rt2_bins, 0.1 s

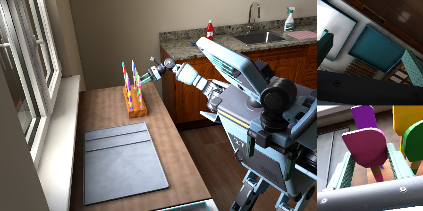R 166 -828 229, 85 -32 -41, -35 -94 0, 51. L 353 238 386, 0 0 -100, 0 100 0, 110. Base. Camera 908 603 903, -45 -76 -47, -84 54 -6

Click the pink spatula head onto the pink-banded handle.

0 128 128 125 128 128 128 168 128 128 128 128 128 128 0 128 128 128
